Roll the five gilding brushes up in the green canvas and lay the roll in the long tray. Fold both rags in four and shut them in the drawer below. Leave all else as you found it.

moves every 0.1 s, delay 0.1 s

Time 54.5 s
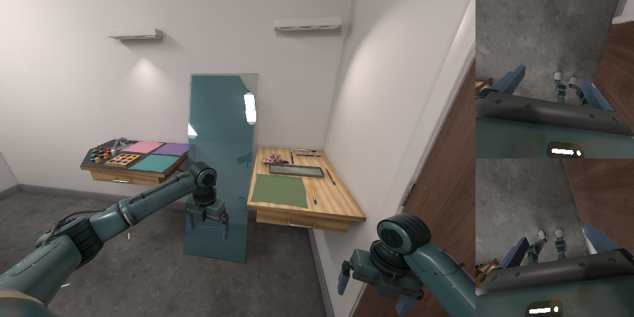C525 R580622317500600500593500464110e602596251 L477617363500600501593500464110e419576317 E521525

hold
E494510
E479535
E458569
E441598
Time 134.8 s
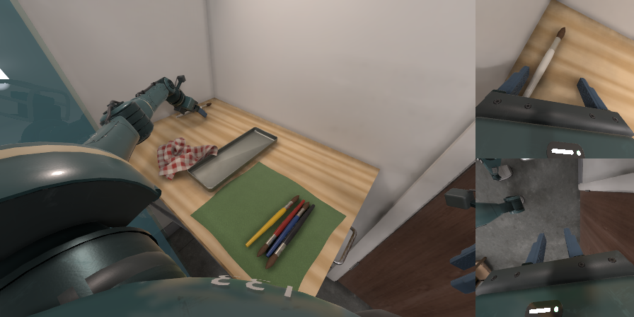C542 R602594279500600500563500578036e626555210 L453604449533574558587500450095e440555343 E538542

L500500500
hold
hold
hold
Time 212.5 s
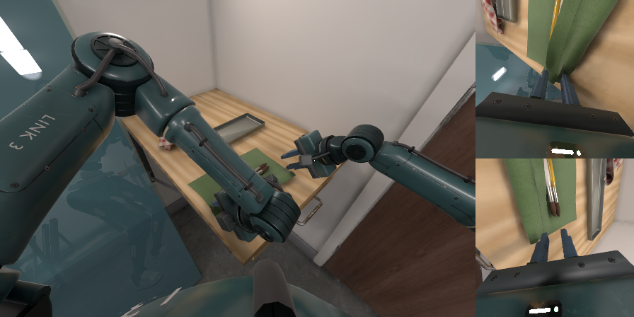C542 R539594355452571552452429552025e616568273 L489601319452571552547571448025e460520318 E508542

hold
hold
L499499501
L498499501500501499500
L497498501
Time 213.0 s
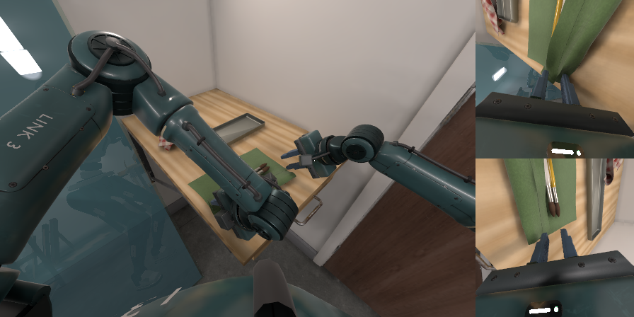C542 R539594355452571552452429552025e616568273 L489601319452571552547570447025e459520318 E508542

L496498502
L495499503501500500500
L495500503
L496500502
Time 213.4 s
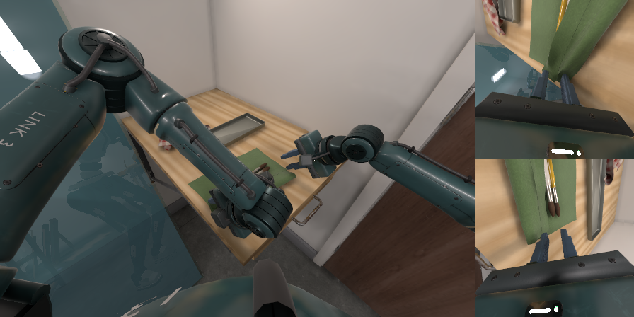C542 R539594355452571552452429552025e616568273 L487600320453571553548571448025e457519318 E508542

L497500502
hold
hold
hold
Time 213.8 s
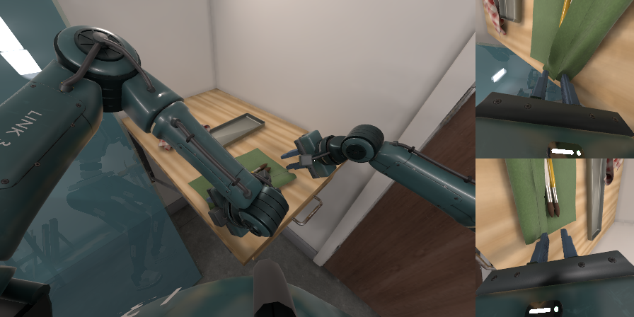C542 R539594355452571552452429552025e616568273 L486600321453571553548571448025e456519318 E508542

L500500500500500500496
hold
L500501500500500500496
L499501500499500500496
L499501501499499500496
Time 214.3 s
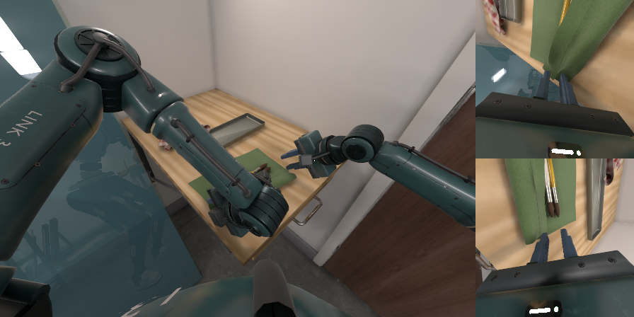C542 R539594355452571552452429552025e616568273 L486601321453571553548571448017e456519318 E508542

L500501501500499500496
L500501500500500501496
L500500499500501501496
L500500500500500500500
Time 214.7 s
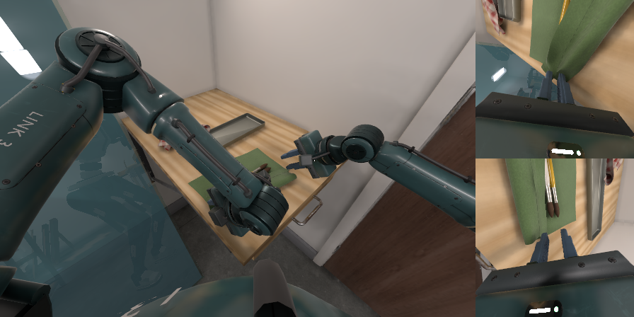C542 R539594355452571552452429552025e616568273 L486601321452571552547571447009e456519318 E508542

L500500500500500500497
hold
L500500500500500500497
hold
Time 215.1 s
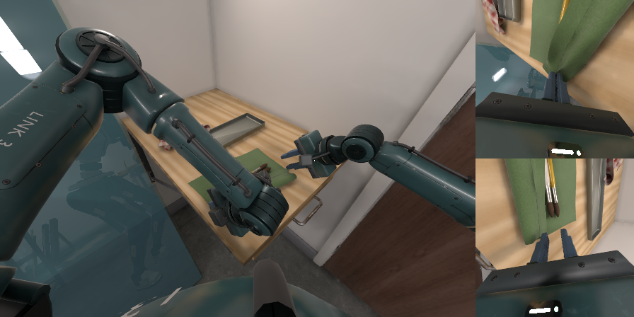C542 R539594355452571552452429552025e616568273 L486601321452571552547571447000e456519318 E508542

hold
hold
R499500501498500498503 L500492500500500500508
R498500501495500495507 L500486500500500499516
R497499502492500492500 L500487502496500495500
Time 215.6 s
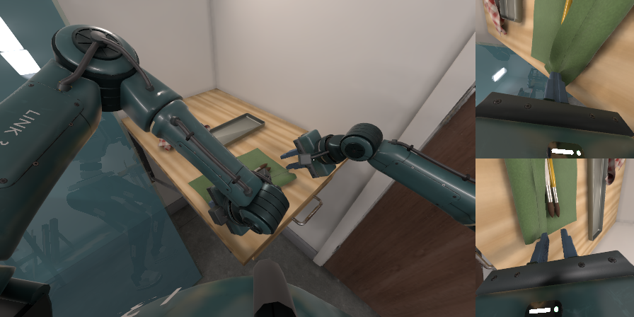C542 R538594355454574550450433554032e615567275 L486598321453571552548570447007e455517317 E508542

R497499502490500491503 L500492503491500491518
R496499503489500490500 L499495504489500489500
R496499503488500489504 L499496503488500489509
R497498503488500489500 L499496504487500489500
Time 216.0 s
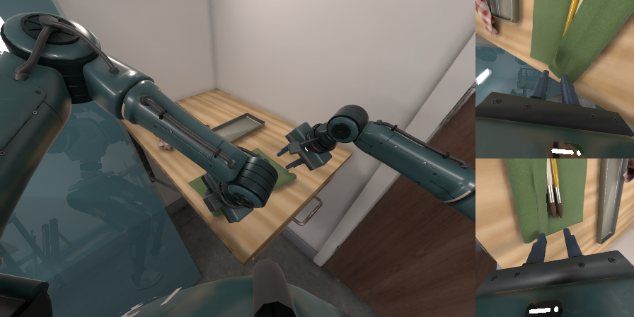C542 R537594356466586537441450563039e608562285 L486595322464584541557555438033e441516317 E508542

R497499502489500490503 L499497504487500489509e465501496
R497498502489500490500 L499497503488500489500e467502495
R497498502489500489503 L500496503488500489505
R497497502489500489500 L500496502487500489500
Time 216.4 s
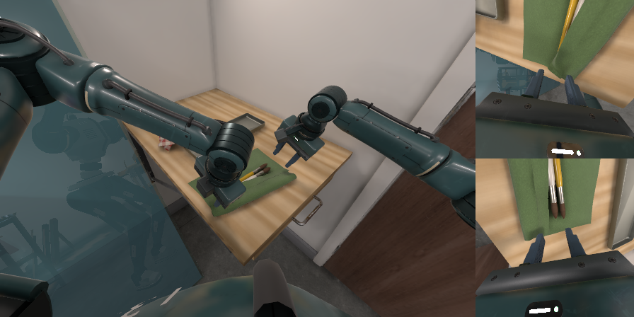C542 R536593357478594524436467570045e601558291 L486594323476593527563536431046e430516316 E508542

R497499502489500490500 L501497502487500489504
R497500503489500490500 L502498501488500489500
R497502503489500490503 L502498500488500489500
R498503502491500491500 L502498500490500491500
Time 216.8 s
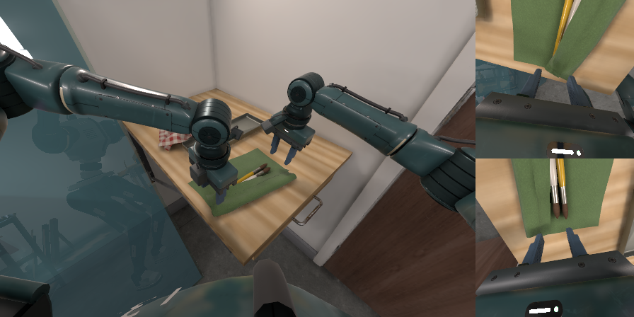C542 R534593358493599508433489573048e590552298 L486593324492599509567512427051e419520313 E508542

R499503501494501494500 L501499500493500493500
R500501501497500497500
L500500499499499499500
R499500500500500500500
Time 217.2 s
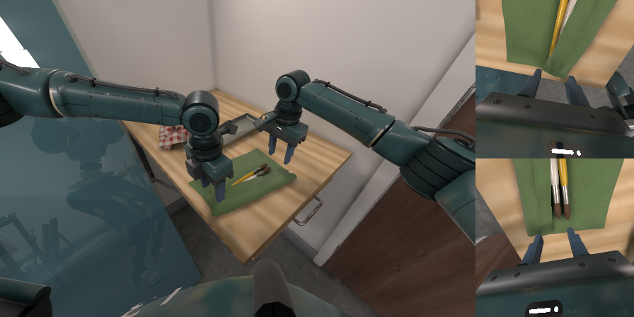C542 R534594359500600500432500573048e582549302 L487592324501600500568500426051e414523312 E508542

hold
R500501500 L500501500500501500500
R502503499500503500500 L499502501500503500500
R504505497500506500500 L499504501500506500500
R506508495500509500500 L498507502500510501500
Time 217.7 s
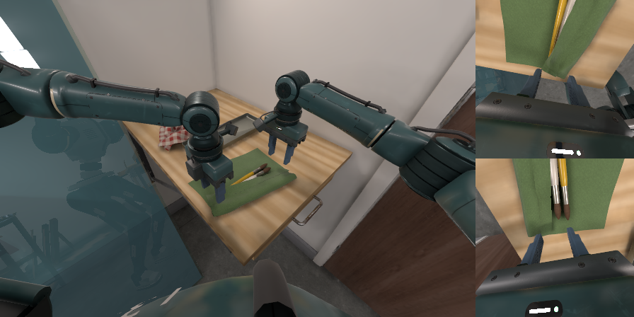C542 R534594358500600500435500576048e582550301 L486593324501600500566500424051e414524312 E508542

R507510494500511500500 L498510503500513501500e501502501
R508512493500512500500 L497511503500513500500
R507513494500512500500 L498510503500512500500
R505514496500508500500 L498511501500508500500
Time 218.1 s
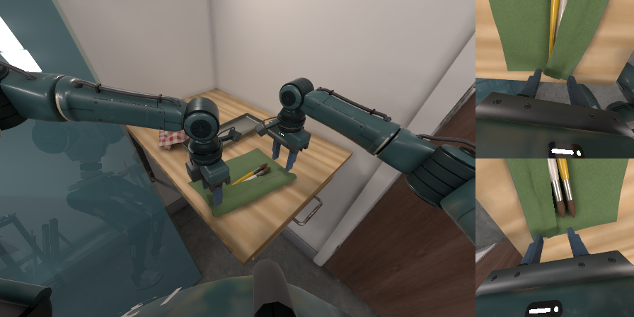C542 R537598356500600500445500584048e585553300 L486596325500600500553500415051e414524312 E508542

R502515498 L499513500
R500512500e501502499 L500511500
R500509500 L500507500
R500505500 L500504500
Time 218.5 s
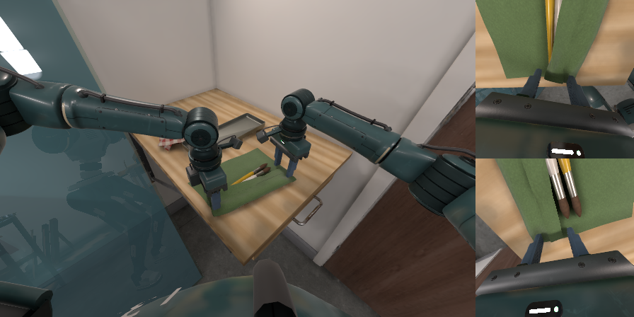C542 R538604355500600500451500587048e587555299 L485601326500600500547500412051e414527313 E508542

hold
hold
hold
R500500500500500500493 L500500500500500500494
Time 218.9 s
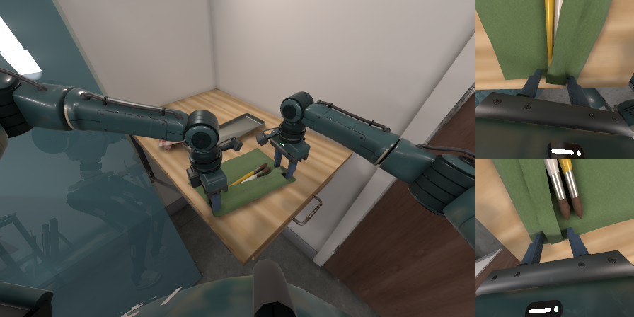C542 R538605355500600500451500587048e587556299 L485602325500600500547500412051e414528313 E508542

hold
hold
hold
R500500500500500500495 L500499500500500500494
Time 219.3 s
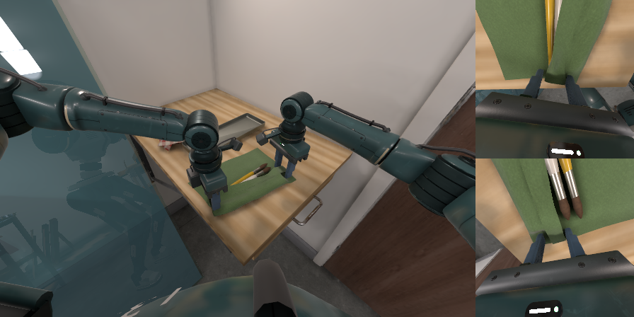C542 R538605355500600500451500587041e587556299 L485602325500600500547500412045e414528313 E508542

hold
hold
hold
R500500500500500500493 L501500500500500500491
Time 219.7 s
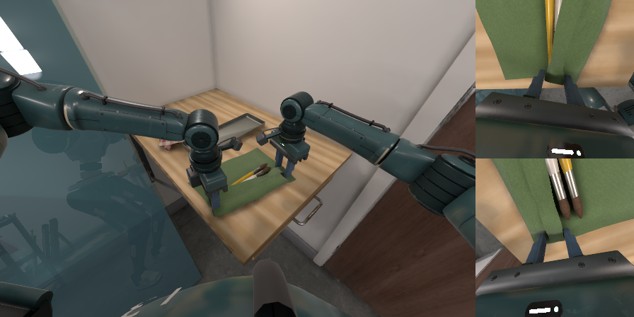C542 R538605355500600500451500587036e587556299 L485602325500600500547500412039e414528313 E508542

hold
L500500500500500500503
hold
R500500500500500500495 L500500500500500500495
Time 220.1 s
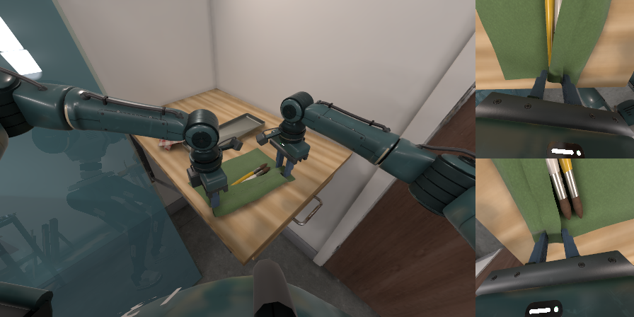C542 R538605355500600500451500587029e587556299 L485602326500600500547500412033e414528313 E508542

L500500500499500500490
L500500500499500500495
L500500500500500500504
hold
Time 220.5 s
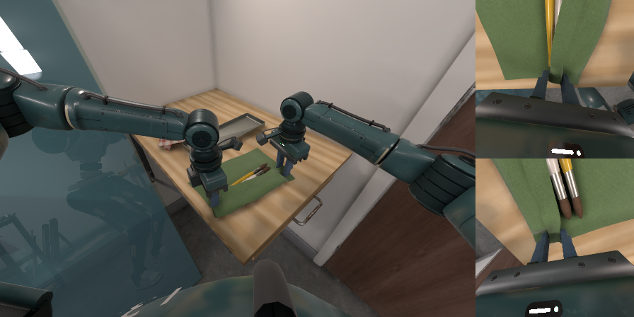C542 R538605355500600500451500587024e587556299 L485602326500600499547500412027e414528313 E508542

hold
R500500500500500500495 L500500500500500500492
hold
hold
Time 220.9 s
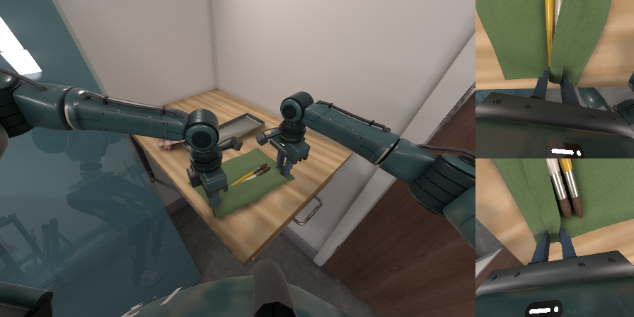C542 R538605355500600500451500587019e587556299 L485602326500600500547500412019e414528313 E508542

hold
R500500500500500500495 L500500500500500500495
hold
hold
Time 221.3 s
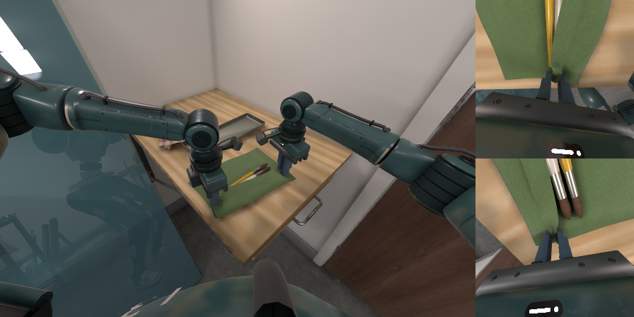C542 R538605355500600500451500587014e587556299 L485602326500600500547500412014e414528313 E508542

hold
R500500500500499500496 L500500500500500500495
hold
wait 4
R501497500 L501497499
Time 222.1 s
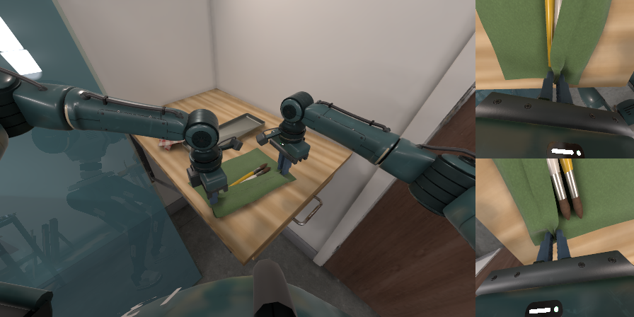C542 R538605355500600500451500587010e587556299 L485602326500600500547500412008e414528313 E508542

R501495500 L502493498
R501492499500501500500 L504489496500499500500
R501490499 L505488494
R502488499500499500500 L507489492500497500500
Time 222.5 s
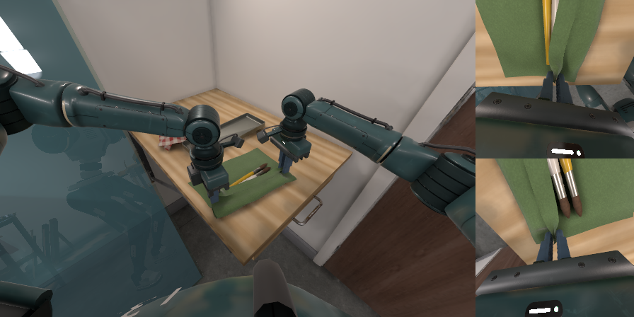C542 R538602355500600500451500587010e588554299 L487598324500600500548500412008e415526313 E508542

R503488498500498500500 L508491490500495500500
R504489497500496500500 L510493488500494500500
R504491496500494500500 L510494488500494501500
R504491496500493500500 L510495489500494501500e511492503
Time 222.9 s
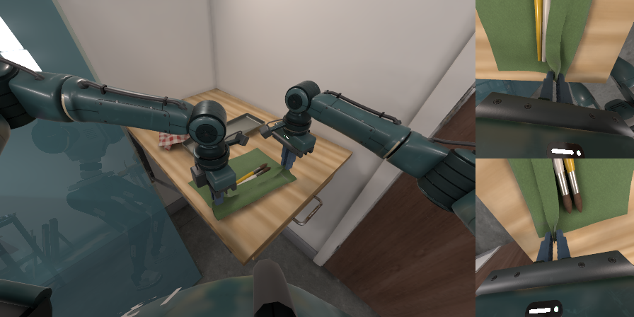C542 R540597354500600500446500584010e590552298 L491594319500600500555500416008e418524314 E508542

R505491496500493500500 L510495489500494500500
R506492495500494500500 L511497488500495499500
R507495493500495500500 L511499487500496500500
R508497493500496500500 L511499487500496500500
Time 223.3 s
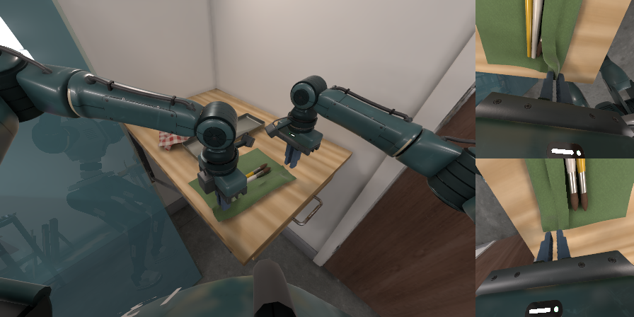C542 R542594351500600500439500579010e593551297 L495593314500600500561500421008e422522315 E508542

R508498493499497500500 L510499488500496500500
R506498493499497500500 L509499490500497500500
R505499495 L507500493500498500500
R503500498500499500500
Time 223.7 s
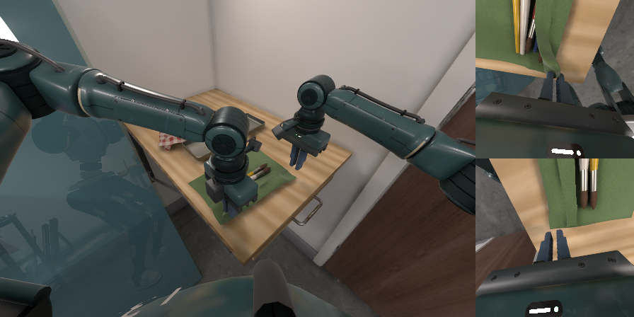C542 R545593349500600500436500577010e596551296 L499593310499600500564500424008e426521316 E508542

L501500499
R499500500
hold
R500500500500500500506 L500500500500500500508
R498500502500501500500 L500499502
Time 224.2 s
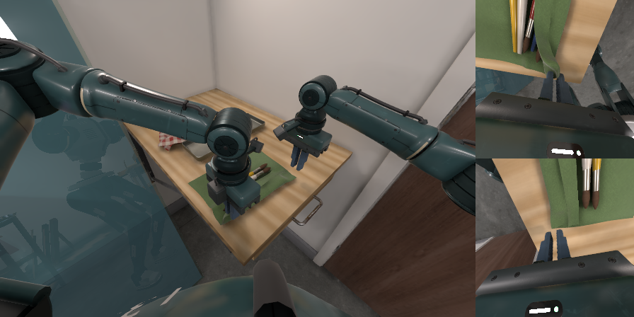C542 R545594349500600500436500577013e596551295 L499593310500600500565500424012e427521316 E508542

R495501504500504500515 L499499504500500500518
R491501507500506500500 L499497506
R489502508501508500516 L499497506500499500518
R488502509501508500500 L499496507
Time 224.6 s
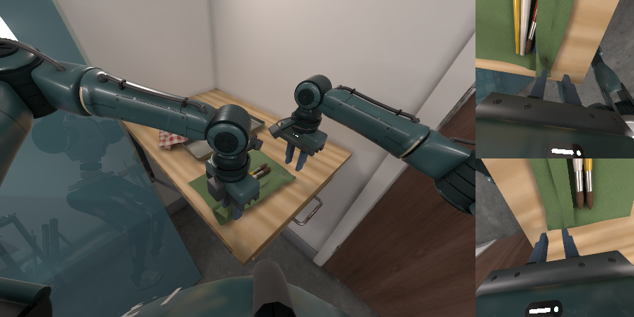C542 R543594351500600500441500580032e594551297 L499592312500600500565500424034e426521316 E508542

R489502508500508500509 L499496508500500500511
R491501507500507500500 L500497507
R493501505500505500500 L500498504
R496501503500503500500
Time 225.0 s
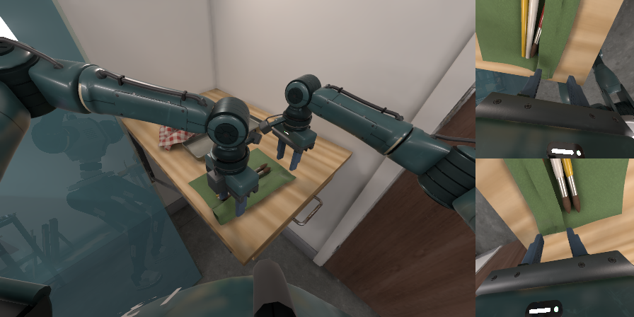C542 R538595354500600500450500587046e588551299 L499591314500600500565500424050e425521316 E508542

hold
hold
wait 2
R500502501500498500500 L498502501
R500504501500496500497 L495505502500500499500
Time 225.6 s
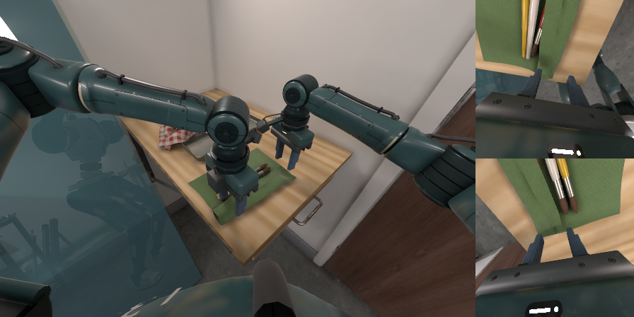C542 R538595354500600500450500587046e587552299 L498591315500600500565500424050e425521316 E508542

R499507502500493500500 L492508504
R499508503500492500500 L489510505
R499509503500491500500 L488510505
R500510503500492500500 L489510504
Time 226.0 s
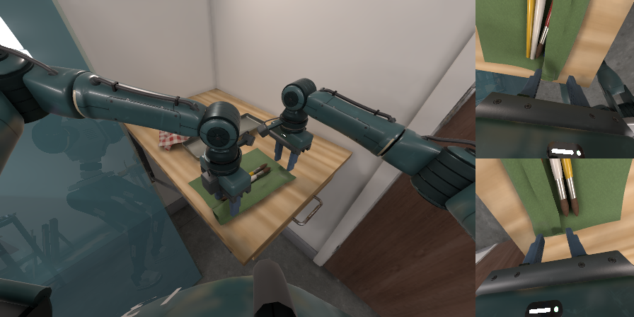C542 R537598355500600500441500581043e586553300 L494595317500600500565500424050e421523315 E508542

R500510502500495500500 L491511504e493503498
R500510501 L493513503e495504499
R500510500 L496515502e497505500
R500509500 L498516500
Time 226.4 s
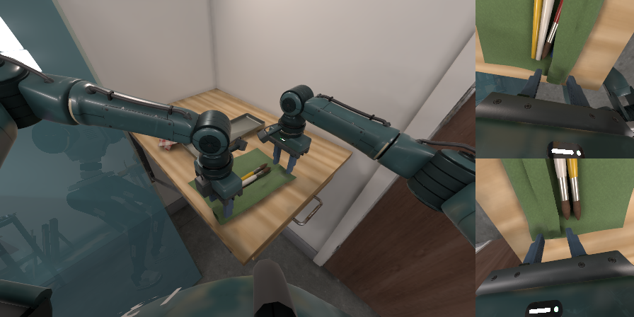C542 R537602356500600500438500578043e586554299 L491600318501600500565500424050e419525314 E508542

R500508500 L500513500
R500505500 L501508500
R500503500 L500505500
hold
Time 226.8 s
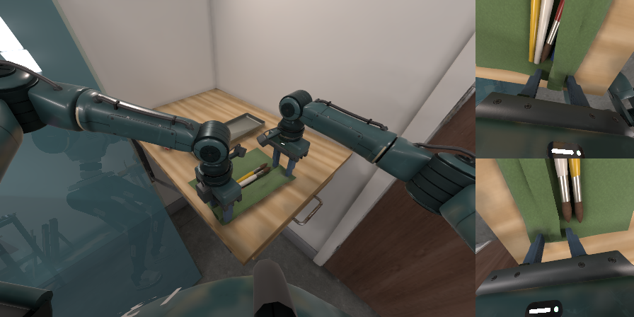C542 R537604356500600500438500578043e586555299 L491604318500600500565500424050e419527315 E508542

hold
hold
R500500500500500500497 L500499500499500500497
hold
R500500500500500500496 L500500500500500500497
